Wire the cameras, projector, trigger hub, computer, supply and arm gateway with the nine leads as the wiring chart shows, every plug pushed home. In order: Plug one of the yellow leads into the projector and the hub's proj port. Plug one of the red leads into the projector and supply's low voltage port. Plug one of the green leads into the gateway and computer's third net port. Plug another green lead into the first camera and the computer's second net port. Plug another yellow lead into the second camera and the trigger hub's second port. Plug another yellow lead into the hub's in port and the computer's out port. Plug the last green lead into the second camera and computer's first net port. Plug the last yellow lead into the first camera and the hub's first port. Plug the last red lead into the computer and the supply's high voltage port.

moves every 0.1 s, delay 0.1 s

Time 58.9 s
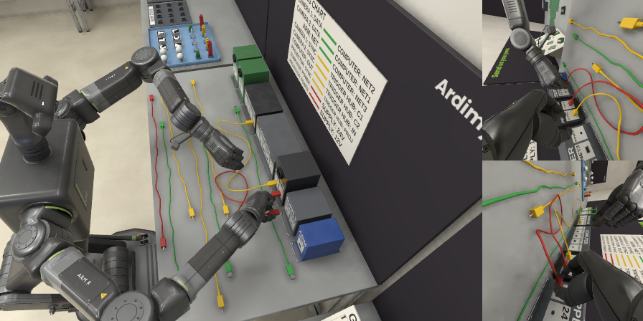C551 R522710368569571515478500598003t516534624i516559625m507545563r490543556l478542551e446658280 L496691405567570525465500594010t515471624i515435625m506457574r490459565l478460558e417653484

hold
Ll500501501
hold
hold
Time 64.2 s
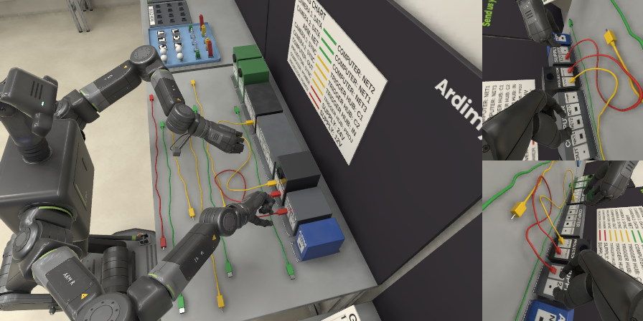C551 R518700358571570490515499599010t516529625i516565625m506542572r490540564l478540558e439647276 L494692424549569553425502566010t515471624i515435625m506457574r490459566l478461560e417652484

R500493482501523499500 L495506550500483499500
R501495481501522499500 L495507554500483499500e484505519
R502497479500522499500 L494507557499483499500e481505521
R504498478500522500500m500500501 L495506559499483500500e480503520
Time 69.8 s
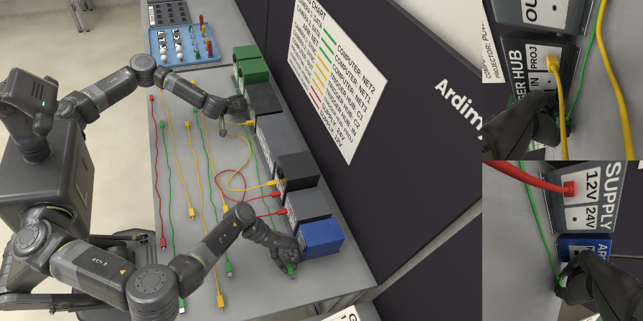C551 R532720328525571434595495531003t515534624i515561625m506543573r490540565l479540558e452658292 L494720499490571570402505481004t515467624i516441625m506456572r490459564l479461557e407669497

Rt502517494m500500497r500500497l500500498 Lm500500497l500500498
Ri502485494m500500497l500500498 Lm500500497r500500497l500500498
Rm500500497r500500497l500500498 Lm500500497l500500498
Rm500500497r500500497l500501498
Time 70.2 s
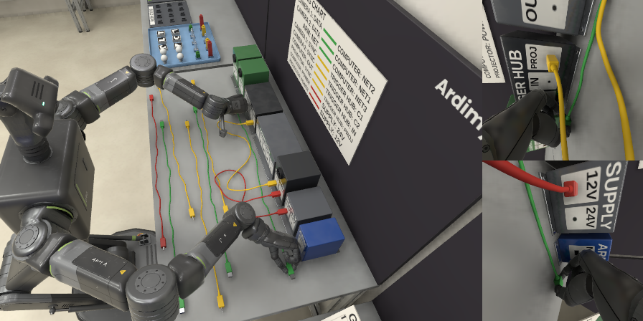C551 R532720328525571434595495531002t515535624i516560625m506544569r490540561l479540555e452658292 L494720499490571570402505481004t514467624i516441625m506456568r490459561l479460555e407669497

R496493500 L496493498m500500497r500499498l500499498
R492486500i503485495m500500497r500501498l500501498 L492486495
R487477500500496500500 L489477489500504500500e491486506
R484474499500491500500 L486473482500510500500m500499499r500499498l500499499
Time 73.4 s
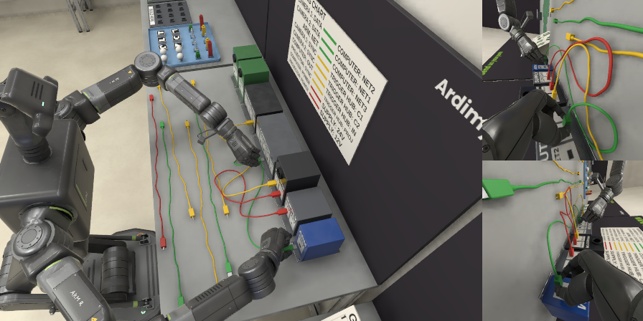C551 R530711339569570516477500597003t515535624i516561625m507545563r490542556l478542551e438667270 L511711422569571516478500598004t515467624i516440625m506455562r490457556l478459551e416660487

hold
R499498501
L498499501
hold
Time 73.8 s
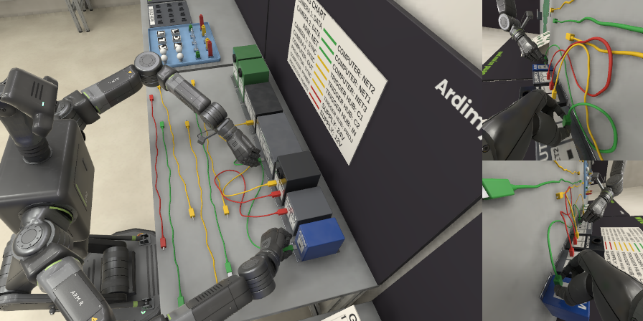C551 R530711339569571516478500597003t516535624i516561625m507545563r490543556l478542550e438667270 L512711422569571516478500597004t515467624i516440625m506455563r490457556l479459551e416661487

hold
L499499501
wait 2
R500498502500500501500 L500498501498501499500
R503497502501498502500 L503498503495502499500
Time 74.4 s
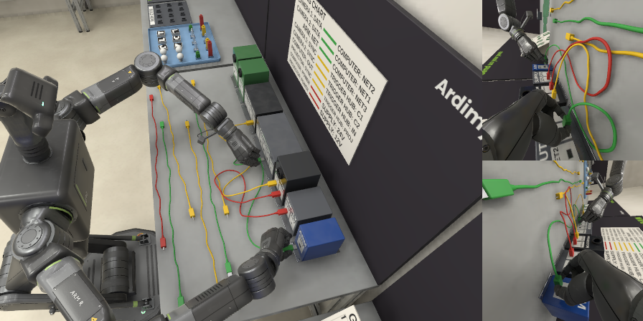C551 R530711339569570516478500597003t516535624i516561625m507545563r490543556l478542550e438667270 L511711422569571516478500597004t515467624i516440625m506455563r490457556l479459551e416661487

R506496502502498502500 L506498505494502499500
R507498502 L508498505
R505499504 L507498502
R502499506 L504498497
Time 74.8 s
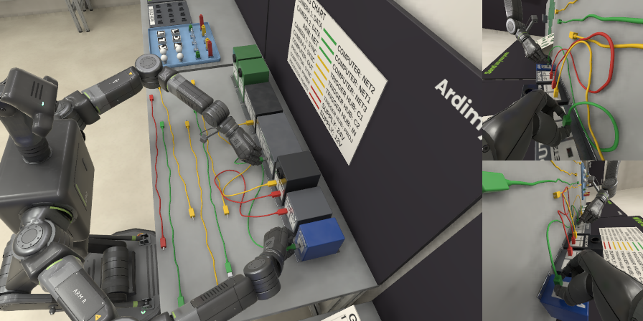C551 R532710340567572518476498597003t516535624i516561625m507545563r490543556l478542550e440668272 L514711423570571511480505598004t515467624i516440625m506455563r490457556l479459551e416664488

R501498502 L501498500
R502498496e502498502 L499499506t500491498i501509497
R502498495 L499499508t500493498i501507498
R501498499 L501500504e500500500
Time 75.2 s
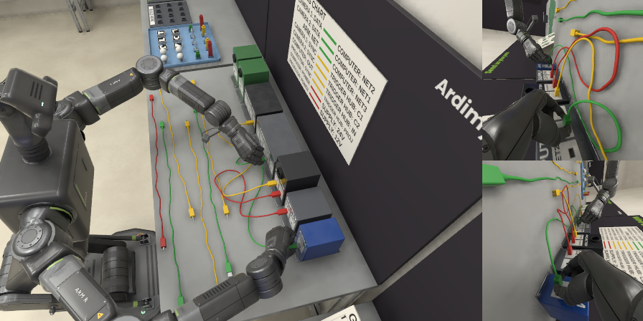C551 R533711340567572519476497597003t517535624i516561625m507545563r490543556l478542550e441668273 L515710423570571511480505598004t516467624i516440625m506455563r490457556l479459551e416664487

R502499502 L502499500t502491498i501509497e504499496
L503500499t502490497i501511496e502499497
R502499501 Lt501488497i501513496
Lt501486495i502514495m500500499
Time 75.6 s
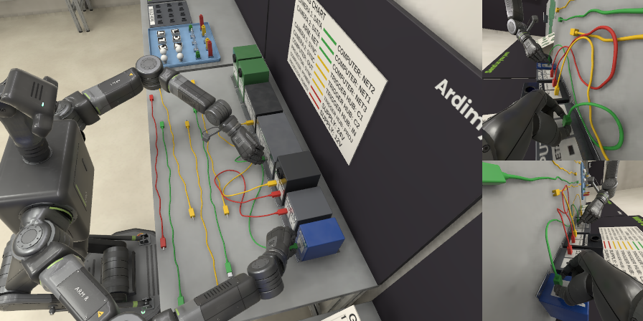C551 R534710340567572519476497597003t517535624i516560625m507545563r490543556l478542550e442667273 L515711423570571510480505598004t516467624i516441625m506455563r490457556l479459551e416664487

R501499501 Lt501484495i503515495
Rt500516494 Li503516494
hold
hold
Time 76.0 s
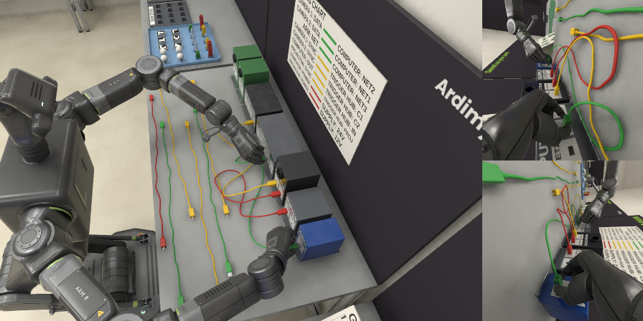C551 R534710340567572519476497597003t517535624i516560625m507545563r490543556l478542550e442667274 L515711423570571510480505598003t516466624i517441625m506455562r490457556l479459551e417664487

hold
hold
R502499500499498499500t501525490i504476490r500500501l500500501 L501499501t502475490i504525489m500500501
R503499499499495499500t502532485i505469485 L502499502500501500500t503468485i506531484
R505499499498494499500t502532484i506469484 L504499502501502500500i506532483
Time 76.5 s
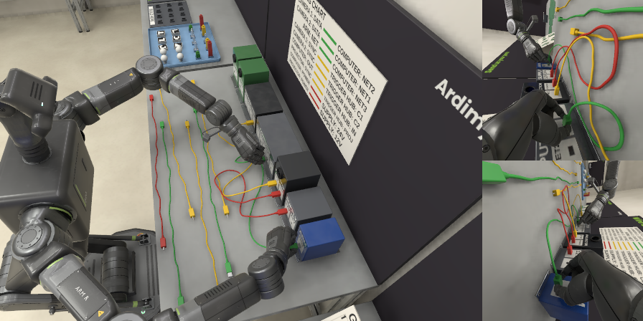C551 R534710340567572519474498597002t516535624i516560625m507545563r490543556l478542551e442667274 L515711423570571510480505598003t516466624i516441625m506455563r490457556l479459551e417664487

R506499500498496499500r500500499 L505500503502503500500t503467484
R507499501497497499500i506468484 L506500504503503500500
R507499500497497499500 L506500504503503500500t502468485
R508499500497497499500 L506499504503503500500
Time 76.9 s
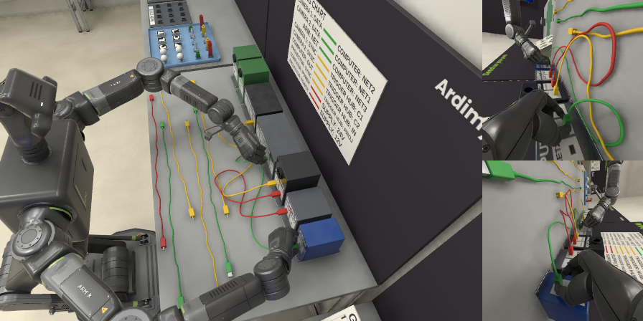C551 R535710340566572521468501595001t517536624i516560625m507545563r490543556l478542551e444668276 L516711424570571510484503599002t516465624i516441625m506455563r490457556l479459551e417666486

R509500500498498499500 L507500504502503500500
R510500500498499499500 L508500505502503500500
R510500501498499499500 L509500505
R511500501 L509500505
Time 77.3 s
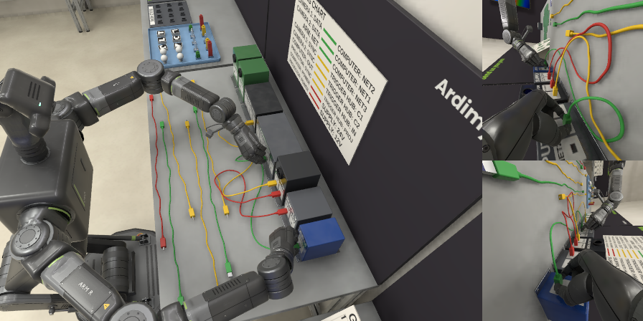C551 R535710340565572522465503593001t518537623i516561625m507545563r490543556l478542551e445668278 L517710424569572509488500599002t517465624i516441625m506455563r490457556l479459551e418668485

R511500501 L510501505
R512500501 L511501505
R512501501t501531485 L511501505
R512501501 Lt502468485i506533483m500500499
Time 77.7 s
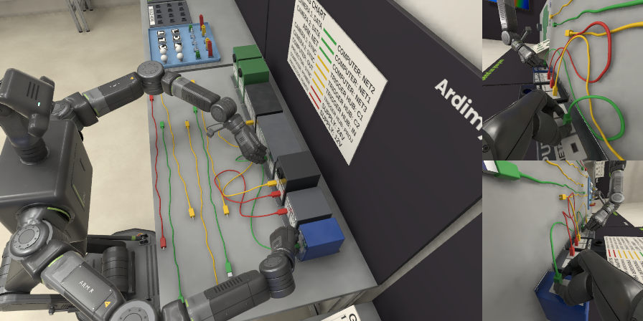C551 R536710340565573522464504593000t519538623i515561625m507545563r490543556l478542551e446668280 L518710424569571509488499599002t518465624i516441625m506455563r490457556l479459551e419668485

hold
L507500505
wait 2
R501499500t499516494i503482494 L501500502t499483494i502518493
R496499500t499500500i500499500 L496499500t499500500i500501500
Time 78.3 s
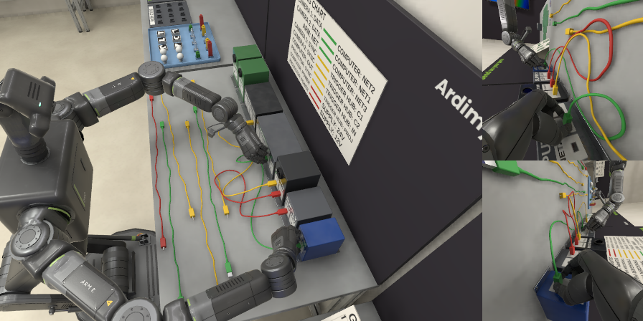C551 R537710340565573522464504593000t520538623i515561625m507545563r490543556l478542551e447668280 L518710424569572508488499599002t519464624i516441625m506455562r490457556l479459551e419668484

R495498500t500499500i500501500 L495499500t500501500i500499500
R495497500t501499500i500502500 L495497500t501501500i501499500
R492493499t501499499 L492494500t501502500i500499500
R488488497500502500500t501498500i500502500e492492490 L487488499500499500500t501502500i500498500e495485504
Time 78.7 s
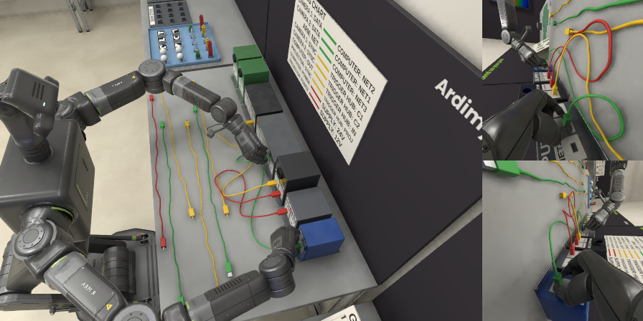C551 R536710340566572521465505593004t519535624i515564626m507545563r490543556l478542551e445668278 L518711424570571509488499599005t518467624i516438626m506455562r490457556l479459551e418667486

R481480493500508500500t500498499e483485481 L479480499500493500500t500503499i500498499e491470506
R476475489500515500500t500499500e475481474 L473474500500486500500t500502500i500498499
R473473485500519499500t498497501i500499500m500499504r500498503l500500502e470480471 L469474502500481500500t499502500m500500502r500502502l500501502
R475476482501521499500t497497501r500498506l501498505 L469476505500479501500t497501501m500502507r500501504l500501503
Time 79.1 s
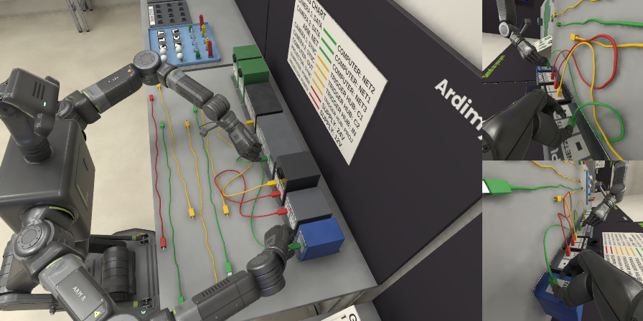C551 R531704337567572515473505596007t520533623i515566626m507545563r490543556l478542551e439663271 L511705424569571515480499598009t519469623i516436625m506455562r490457556l479459551e414657488

R479480479501522499500t496497501m500498505r500499505l501499503 L471480509499478501500i499500500m500501509r500503505
R483483476501522500500t497498500m500500506r500500503l501498505 L474483513499477500500t497501500m500501508r500501506l501501505
R485485474501522500500r500500502 L476485517499478499500
R488487471500522500500t499499500m500501504r500500502 L477486518500478499500r500499503l500501504
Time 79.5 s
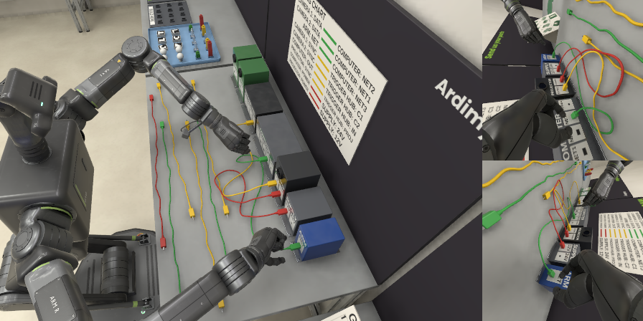C551 R523697328570571497501504600009t516530624i515565626m507543569r490541561l478540556e428657262 L500697427562571533454499589010t516470624i515435625m506457571r490460562l479460555e409648491

R490489471500523500500r500500502l500500502 L479489519500478500500m500499502r500500502
R492491472500523500500m499500502r500500502 L481492518500478500500r500500502l500500502
R494494478500522500500r500500502 L486494516500479500500
R497495483500520500500r500500502e497497499 L490495513500481500500
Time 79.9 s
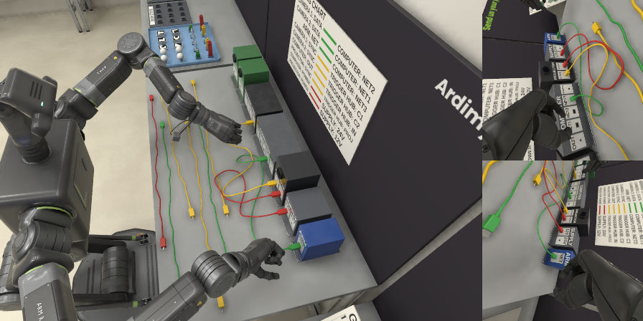C551 R519693317566571477530503595010t515529624i515564626m507543573r490541564l478539559e420657257 L492693435551571549431500572011t515471624i515435625m506457573r490460565l478461559e406646492

R498496491500513500500m500500501e500496501 L494497508500487500500
R499497497500506499500e500496501
hold
hold
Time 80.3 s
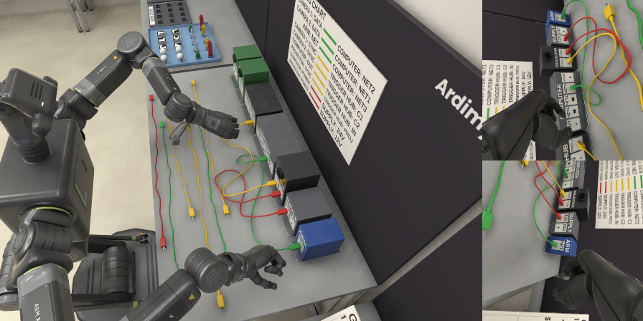C551 R518692312561571465547503588010t515529624i515564626m506543574r490541566l478539559e419656256 L489692438541571557419501558011t515471624i515435625m506456574r490459566l479461560e407644491

hold
hold
B500501500
B500508500
B500521500
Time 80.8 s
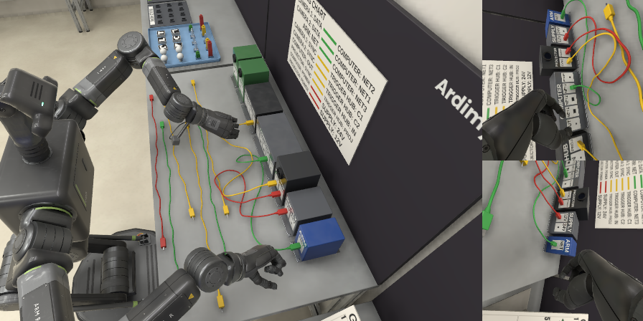C551 R518692312561571465547503588010t515529624i515564626m506543574r490541566l478539559e419656256 L489692438541571557419500559011t515471624i515435625m506456574r490459566l479461560e407644491

B500536500
B500548500
B499558500
B499563500
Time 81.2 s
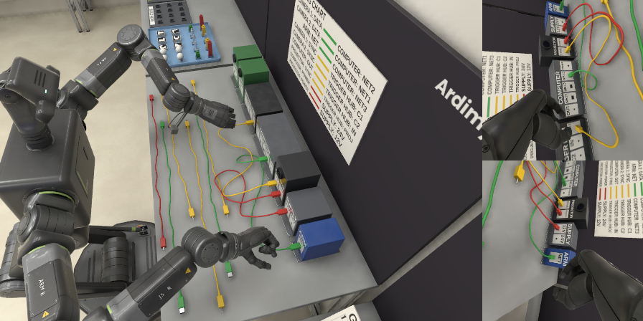C551 R514692327561571465547503588010t515529624i515564626m506543574r490541566l478539559e417656269 L486692454541571557419500558011t515471624i515435625m506456574r490459566l479461560e404644504

B499563500
B500558500
B500549500
B500538500
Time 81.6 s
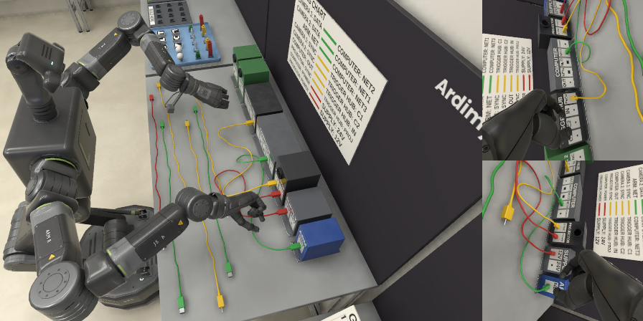C551 R508691352562571465547503588010t515529624i515564626m506543574r490541566l478539559e411656293 L480692479541571557419501559011t515471624i515435625m506456574r490459566l479461560e398644528

B500525500
hold
hold
hold
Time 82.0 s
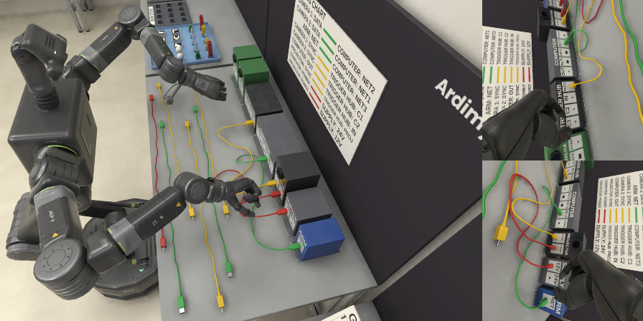C551 R506691361562571465547503588010t515529624i515564626m506543574r490541566l478539559e408656304 L478692487541571557419501559011t515471624i515435625m506456574r490459566l479461560e396644539

hold
R498497503500500500500
hold
hold
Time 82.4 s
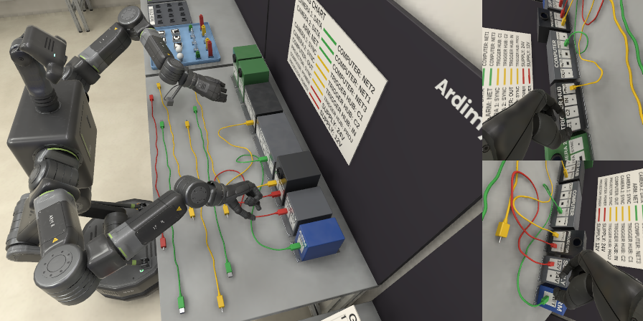C551 R507692359561571465547503588010t515529624i515564626m506543574r490541566l478539559e408656304 L478692486541571557419500559011t515471624i515435625m506456574r490459566l479461560e396644538

hold
hold
hold
hold
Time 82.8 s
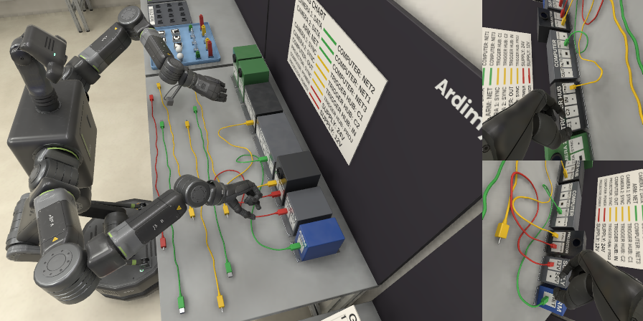C551 R507692359561571465547503588010t515529624i515564626m506543574r490541566l478539559e408656304 L478692486541571557419500559011t515471624i515435625m506456574r490459566l479461560e396644538

R493500492500504500500 L489501506500496500500
R486503483500509499500 L479504511500491500500
R479506473500515499500 L469507516500485500500
R476508469500519499500 L465508518500482500500
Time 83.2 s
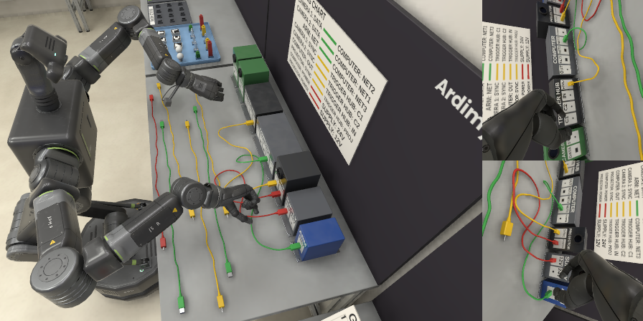C551 R504693355559571461553502585010t515529624i515564626m506543574r490541566l478539559e406658303 L473693489537571560415500553011t515471624i515435625m506456574r490459566l479461560e395644539

R477509468500520500500 L465510518500480500500
R479511470500521500500 L468511517500480500500e501498498
R482512474500521500500 L471512516500479500500
R484512477500521499500 L475512514501479500500
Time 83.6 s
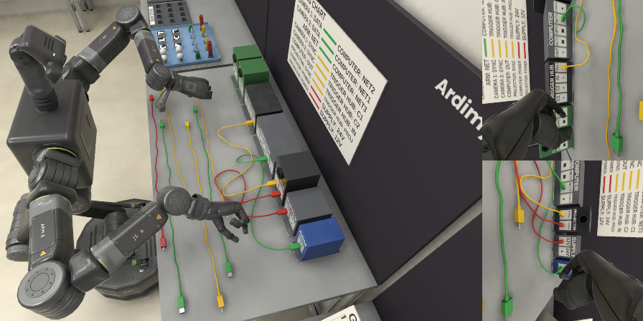C551 R495697342547571447573502568010t515529624i515564626m506543574r490541566l478539559e399664298 L460697495522571567405501530011t515471624i515435625m506456574r490459566l479461560e394644541

R486513480500521499500 L478513512501479500500
R488513483500521499500 L481514511501480501500
R490513487500521499500 L485515509500480501500e514505488
R492514490500520500500 L489515507500480501500e515500484
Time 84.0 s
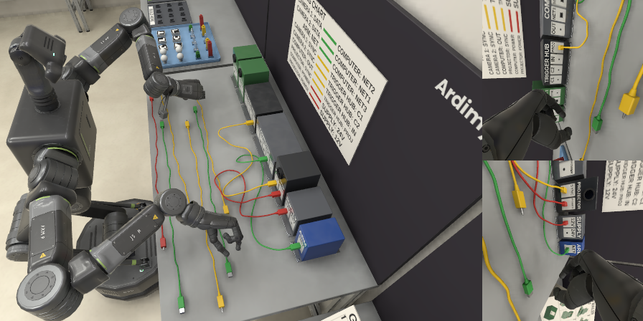C551 R490703334532571437589500545010t515529624i515564626m506543574r490541566l478539559e398666298 L452702500503571571400500504011t515471624i515435625m506456574r490459566l479461560e397645538

R495515494500519500500 L492516505500481500500e515495481
R497515496500516500500 L495515504500484500500e513493481
R499509499499510499500 L497510502500490500500e508494488
hold
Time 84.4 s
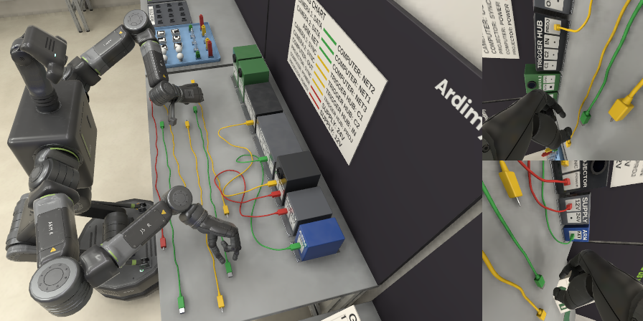C551 R488709331517571432597500524010t515529624i515564626m506543574r490541566l478539559e403664300 L449709501486571569402500481011t515471624i515435625m506456574r490459566l479461560e402645532

hold
R498498501500500500500
L499499501
R499503500 L500504500
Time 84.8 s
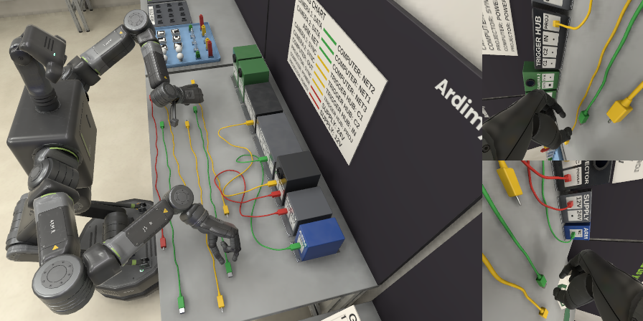C551 R488709331516570431598499522010t515529624i515564626m506543574r490541566l478539559e404663301 L449709501485571569402500479011t515471624i515435625m506456574r490459566l479461560e403644531

R498511498500500501500 L500511500
R497519497e500509498 L500519499
R498522498 L500522500
R498520499 L499521500
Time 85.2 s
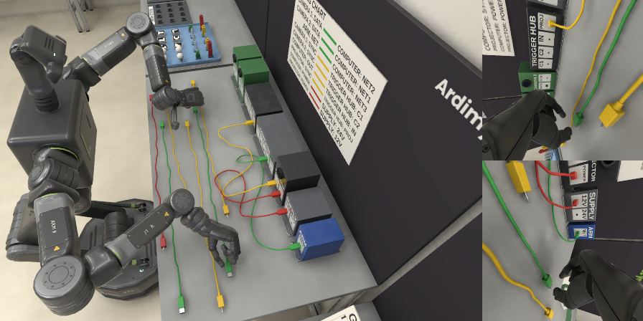C551 R487714330515571431598500522010t515529624i515564626m506543574r490541566l478539559e404664301 L449714501485571569402500479011t515471624i515435625m506456574r490459566l479461560e404646530

R498515500 L499516501e505507496
R498510501e500503501 L498511501
hold
hold
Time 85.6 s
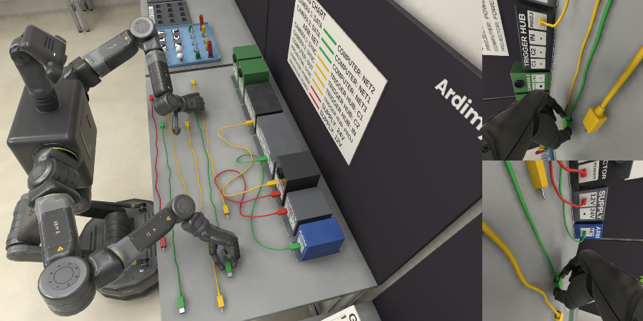C551 R487720330515571431598500522010t515529624i515564626m506543574r490541566l478539559e405666301 L449720501485571569402500479011t515471624i515435625m506456574r490459566l479461560e406650529

L500499500
Lt501496499i501504499
Rt500502500i500497500 Lt500499500i500501500
Rt500505500i500494500 Lt500497501i500503501
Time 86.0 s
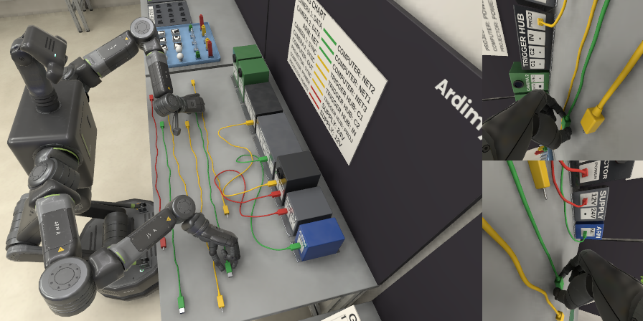C551 R487720330515571431598500522010t515529624i515564626m506543574r490541566l478539559e405667301 L449720501485571569402500479008t515470624i516436625m506456574r490459566l479461560e407650529

Lt500498501i500502501
Rt500504500i501493500 Lt500497500i500504500
Rt500502499i501495498 Lt500495500i501507500
R499499500t501509497i502489496m500500498r500500499l501500499 Lt500495500
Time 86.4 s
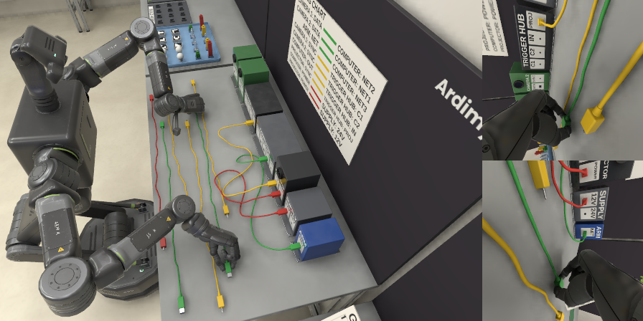C551 R487720330515571431598500522005t515532625i515560627m506543574r490541566l478539559e405667301 L449720501485571569402500479005t515468624i515438626m506456574r490459566l479461560e407650529

Rt502515495i503485494m500500497r500500497l501500497 Lt501496499i501505498
Rt501510497i501491497 Lt501489496i502511495m500500498r500500498l500500498
Rt501508498i501492498m500500497r500500497 Lt502483494i503517493m500500497r500500497
Ri501493498m500500497r500500497l501500498 Lt501488496i502511496l501500497
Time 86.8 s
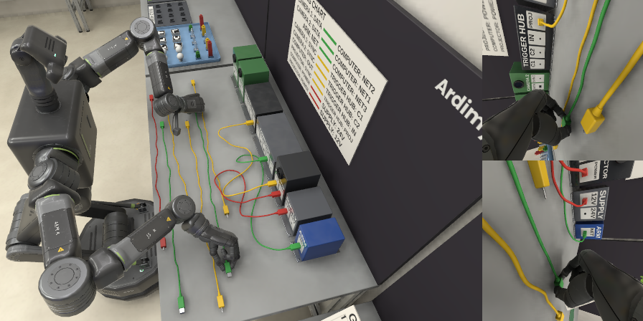C551 R487720330515571431598500522004t515532624i516559625m506543572r490541563l479540557e405667301 L449720501485571569402500479004t515467624i516440625m506456573r490459565l479461559e407650529

Rm500500497l500500498 Lt501493498i501507498m500500497r500500497
Rm500500497r500500497l500500498 Lm500500497r500500497l501499498
Rm500500497l500500498 Lm500500497l500500498
Lm500500497r499500497l500500498
Rm500500497r500501498l500501498
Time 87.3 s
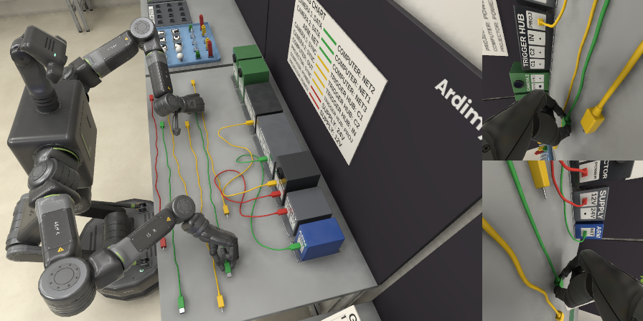C551 R487720330515571431598500522004t515532624i516559626m506544567r490540559l479540554e405667301 L449720501485571569402500479004t515467624i516440625m507456568r491460561l479460555e407650529

Lm500500497r500499497l500499498
R499494502 L499495501
R499486505m500501499r499501499l500501499 L500487502m500500497r500499498l500499498
R500477511500497500500 L501478504500504500500
R500473519500490500500 L502473508500510499500
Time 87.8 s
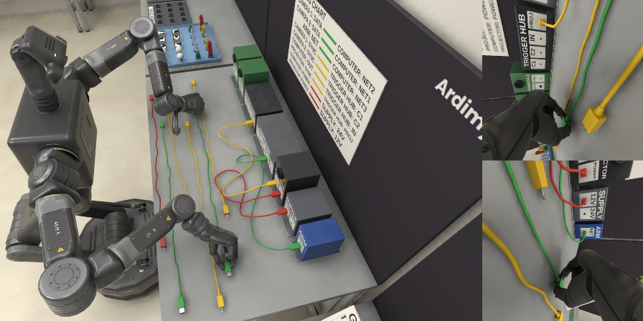C551 R487719331515571431598500522004t515532624i516559626m506544565r490541557l478541552e405666301 L449719501485571569402500479004t515467624i516440625m507456565r490459558l479459553e406649529

R500472526500484500500 L503472512500516499500r500499499e474482521
R501474533500480500500 L504474517500520500500e467484526
R502477538501478500500 L506478520500521500500e462489531
R503480544500478500500 L507481524500522500500t501491497i501509497l500499499e457496534
